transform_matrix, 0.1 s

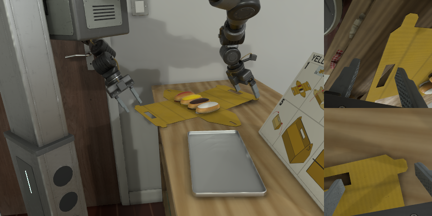R 686 -301 45, 46 -19 -87, -39 -92 0, 110. L 304 31 37, 23 -46 -86, 85 -32 41, 56. Base. Camera -428 -773 422, 70 62 -35, 64 -76 -5
right matrix: 0.797 -0.389 0.462 0.686 -0.338 -0.921 -0.192 -0.301 0.500 -0.003 -0.866 0.045; gripper: 0.110
left matrix: 0.463 0.855 0.234 0.304 0.829 -0.324 -0.455 0.031 -0.313 0.405 -0.859 0.037; gripper: 0.056
base: 0.000 0.000 0.000

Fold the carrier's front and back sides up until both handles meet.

right matrix: 0.797 -0.389 0.463 0.690 -0.338 -0.921 -0.192 -0.303 0.501 -0.003 -0.865 0.039
left matrix: 0.463 0.855 0.234 0.304 0.829 -0.324 -0.455 0.031 -0.314 0.405 -0.859 0.037
